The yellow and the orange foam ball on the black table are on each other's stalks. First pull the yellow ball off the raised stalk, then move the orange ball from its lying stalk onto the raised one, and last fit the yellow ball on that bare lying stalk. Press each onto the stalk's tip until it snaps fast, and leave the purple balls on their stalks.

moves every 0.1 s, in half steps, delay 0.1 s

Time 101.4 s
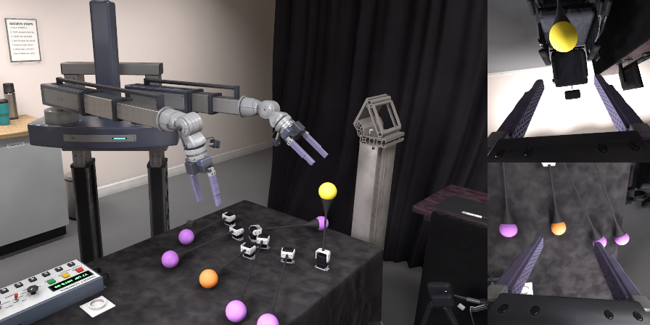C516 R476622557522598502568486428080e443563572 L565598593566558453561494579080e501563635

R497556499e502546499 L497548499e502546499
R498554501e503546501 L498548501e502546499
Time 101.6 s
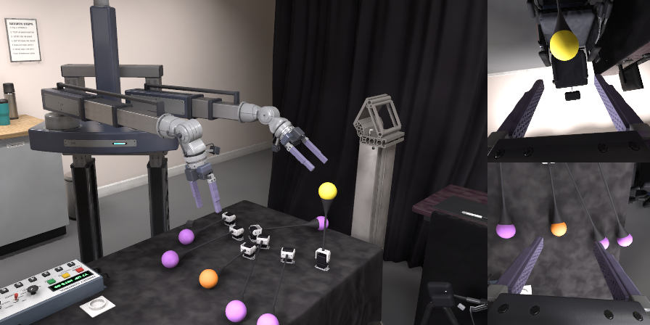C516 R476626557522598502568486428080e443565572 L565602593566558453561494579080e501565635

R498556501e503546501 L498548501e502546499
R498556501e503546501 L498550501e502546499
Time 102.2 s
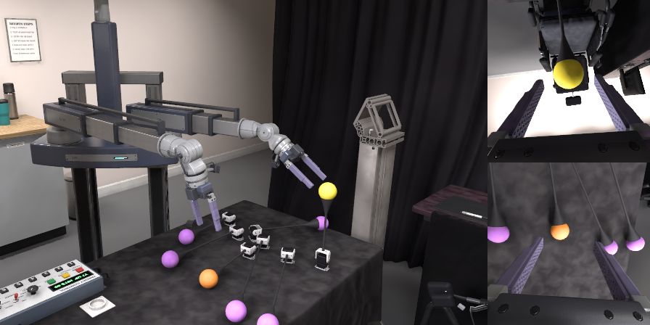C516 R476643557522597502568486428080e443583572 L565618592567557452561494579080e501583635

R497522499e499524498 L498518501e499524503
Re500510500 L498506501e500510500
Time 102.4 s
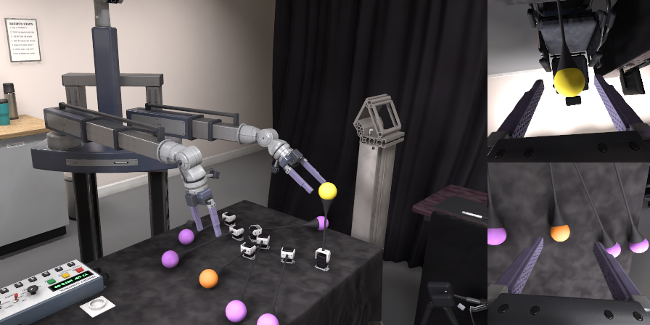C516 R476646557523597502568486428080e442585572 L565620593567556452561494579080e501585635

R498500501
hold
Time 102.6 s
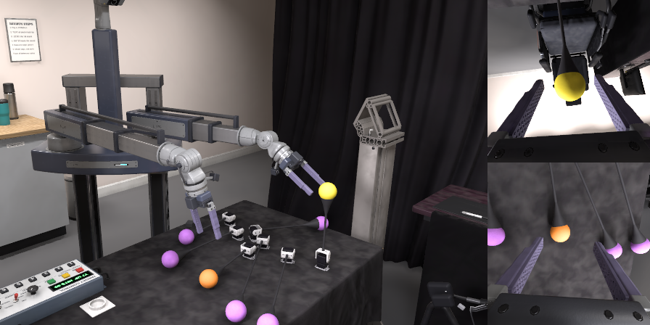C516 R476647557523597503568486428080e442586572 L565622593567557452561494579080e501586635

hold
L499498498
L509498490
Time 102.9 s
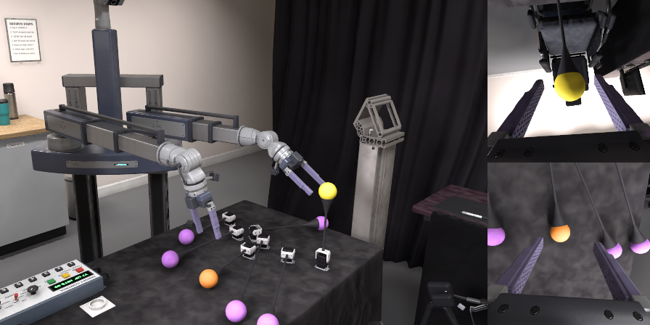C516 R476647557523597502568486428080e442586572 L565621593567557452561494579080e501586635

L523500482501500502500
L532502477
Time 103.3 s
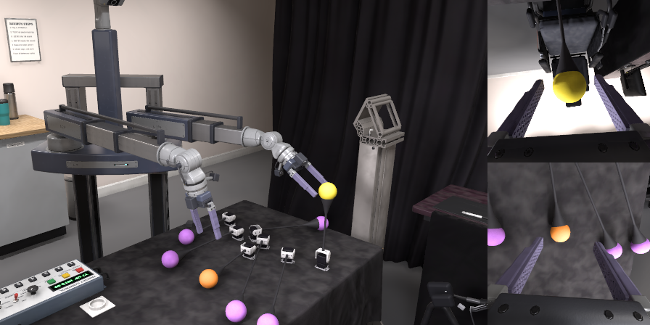C516 R476647557523597503568486428080e442586572 L569622590567557452561494579080e505586632

L521500483
L511498489501500502500
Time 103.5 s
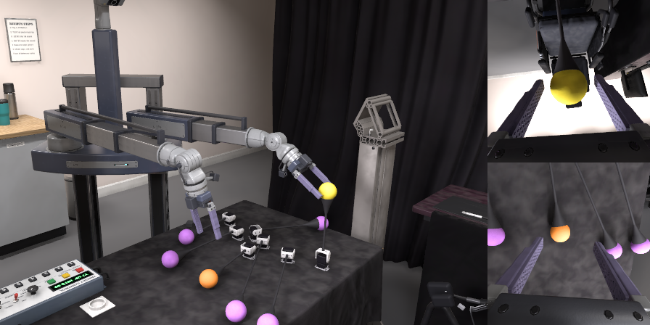C516 R476647557523597503568486428080e442586572 L572623587566558453561494579080e509586630

hold
hold
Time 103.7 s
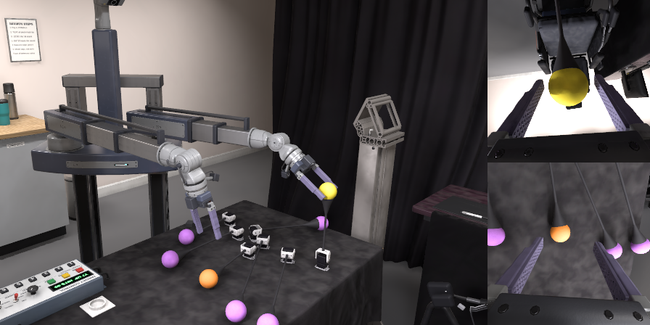C516 R476647557523597503568486428080e442586572 L574623586566559453561494579080e511586628

L498496501500500500468
hold
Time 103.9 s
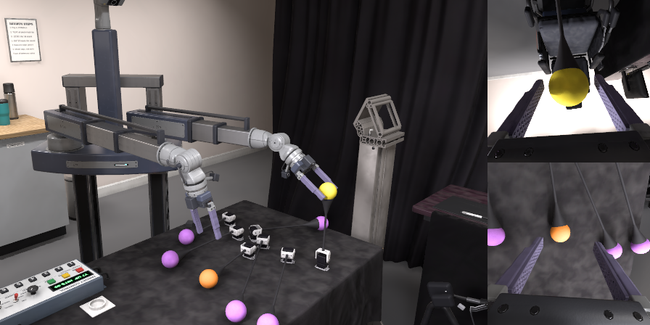C516 R476647557523597503568486428080e442586572 L574623586566559453561494579080e511586628

hold
hold
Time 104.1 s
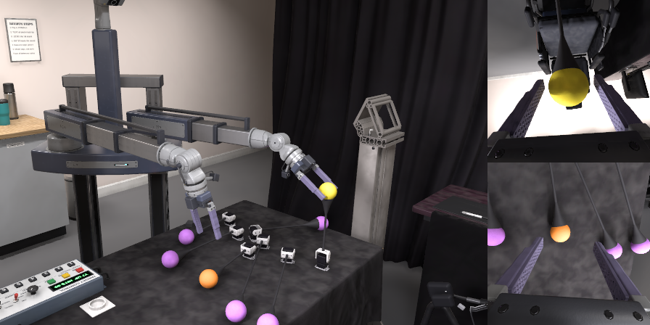C516 R476647557523597503568486428080e442586572 L574623586566559453561494579074e511586628

hold
hold
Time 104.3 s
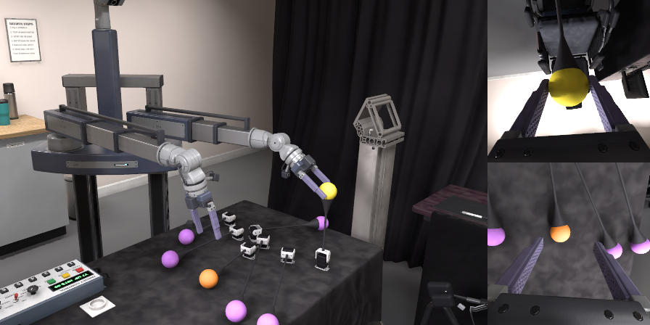C516 R476647557523597503568486428080e442586572 L574623586566559453561494579059e511586628

hold
hold
R499496498 L498482501495500493500
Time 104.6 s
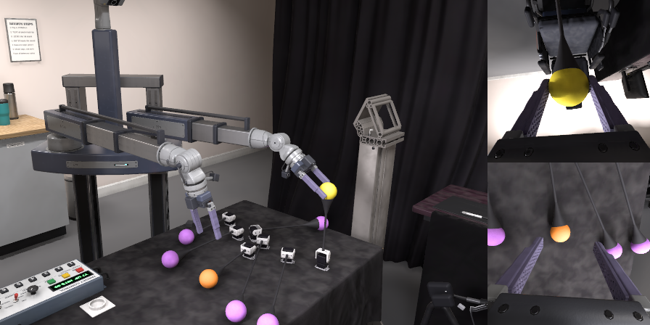C516 R476647557523597503568486428080e442586572 L574623586566559453561494579058e511586628

L499470503491500488500
R497496497 L495460519489496483500
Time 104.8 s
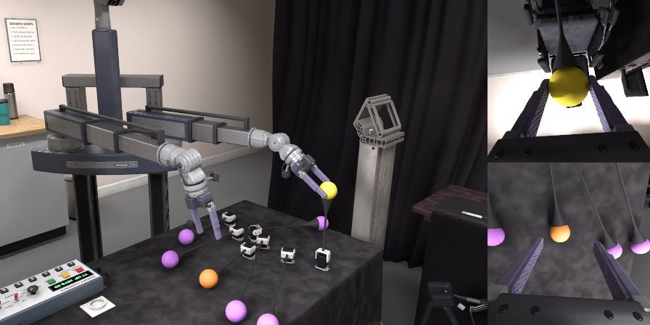C516 R476647556523597503568486428080e442586572 L574621586568555451561495579058e509586629

R497496497 L490456540489492483500
L485464575490486487500
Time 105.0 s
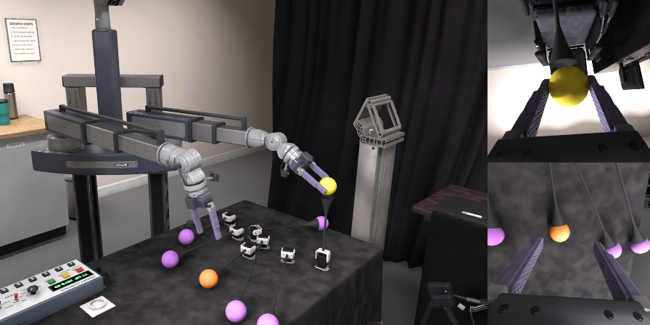C516 R476647556523597503568486428080e442586572 L574618588571550451560494580058e508586630

L481476603493482492500
L478484618494480496500
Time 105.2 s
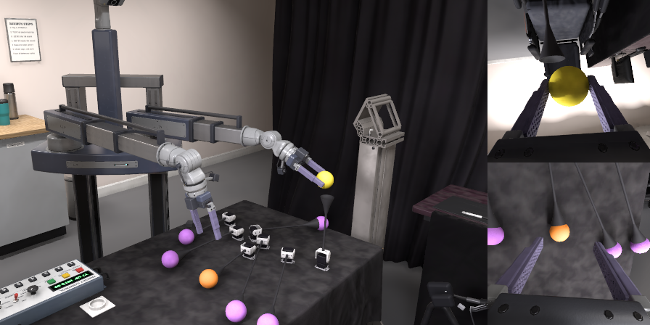C516 R476647556523597503568486428080e442586571 L572615600576545454554495584058e501586640

L479488620495478498500
L479492620496478500500
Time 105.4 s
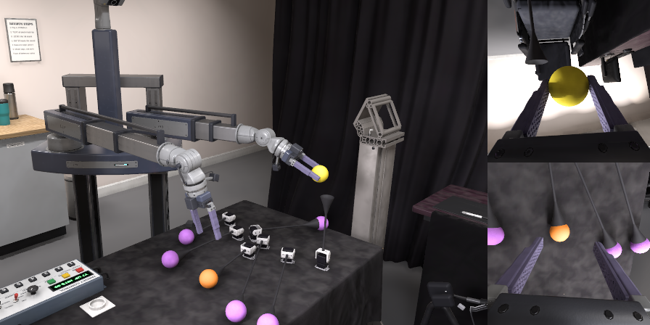C516 R476647556523597503568486428080e442586571 L570614609579544458549496587058e499586644

L477492621497478499500
L477490621497478499500
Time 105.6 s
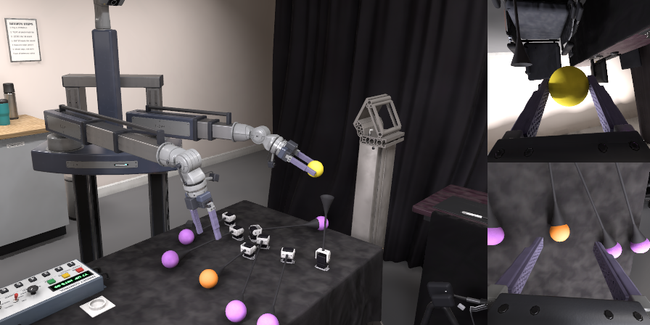C516 R476647556523597503568486428080e442586571 L568613621582543463542497591058e494586652

L478490618497478497500
L480490616497480497500
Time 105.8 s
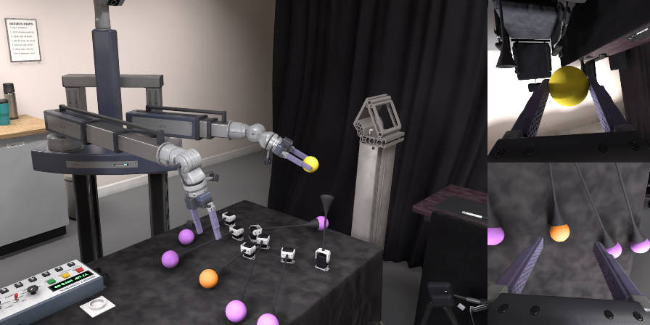C516 R476647556523597503568486428080e442586571 L565612636586542470534498594058e488586663

L481492609497480499500
L483494591497482499500
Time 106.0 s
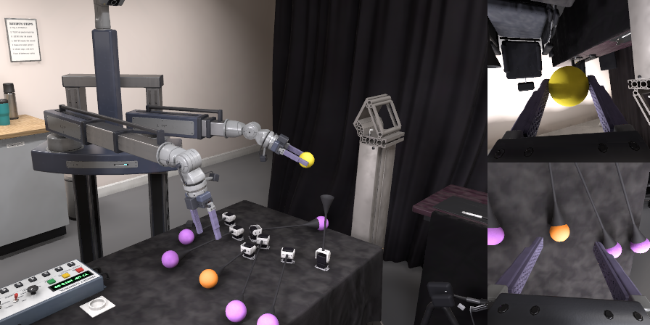C516 R476647556523597503568486428080e442586571 L564612648588541475527499596058e484586670

L485494571497486499500
L490494540
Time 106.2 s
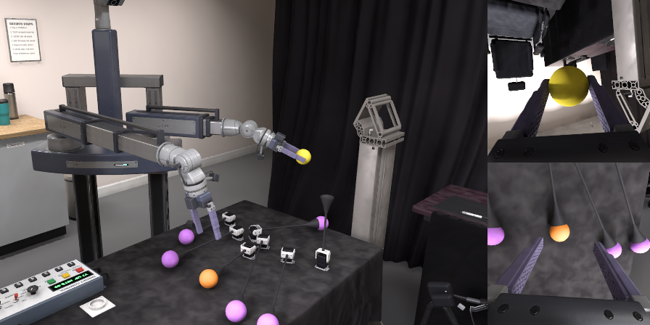C516 R476647556523597503568486428080e442586571 L562612654589541479523500597058e483586672

hold
hold
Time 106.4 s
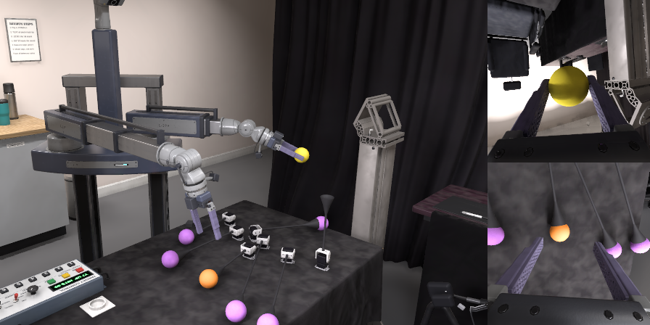C516 R476647556523597503568486428080e442586571 L562611657589540480522500598058e481586675

hold
hold
R497500499 L498500501
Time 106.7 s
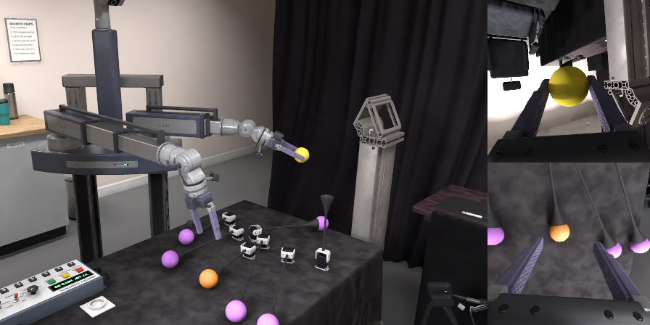C516 R476647556523597503568486428080e442586571 L562611657589540480521500598058e481586675

R497508499e500512500 L498508501e502512499
R498522501e500524500 L498522501e502524499
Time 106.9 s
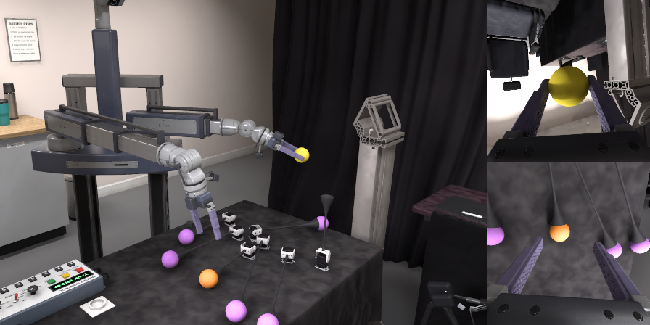C516 R476647556523597502568486428080e442586571 L562612657589540480522500598058e481586675

R498536501e500538500 L497534499e501538497
R498548501e503544501 L497546499e501544497
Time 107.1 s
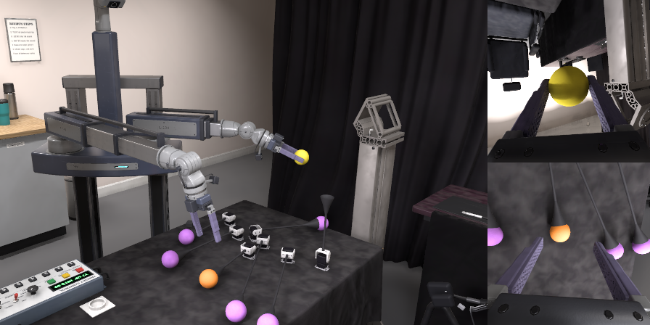C516 R476651556523597503568486428080e442590572 L562616657589540480521500598058e481590675

R497556499e506548500 L500556500e506548498
R499560498e506548500 L500558500e506548498
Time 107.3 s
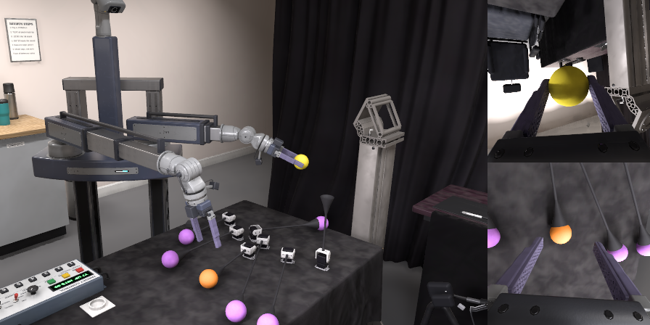C516 R475655556523597502568486428080e442593572 L562620657589541480521500598058e481593675

R500556500e504546500 L498552501e504546499
R498558501e503546501 L496550500e499546498
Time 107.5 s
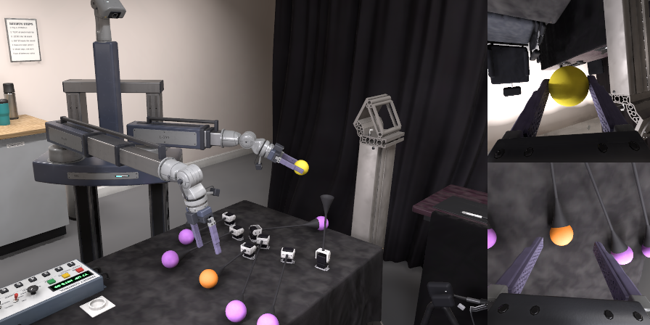C516 R476662556522598502568486428080e443600571 L562627657589542480521500598058e482600675

R498556501e500548500 L497548499e499548498
R497556499e500546500 L497550499e501546497
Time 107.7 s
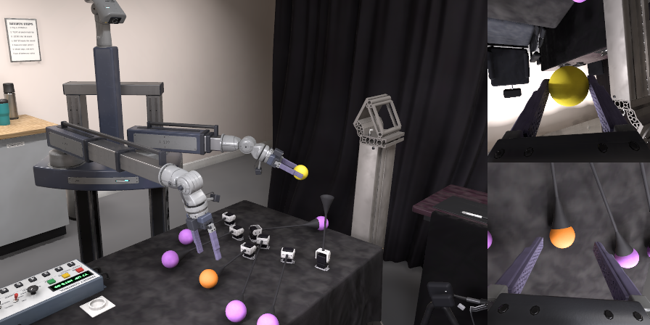C516 R476667556522598502568486428080e443605572 L562632657589542480521500598058e482605675

R497556499e500546500 L498548501e502546499
R498556501e500548500 L498548501e502548499
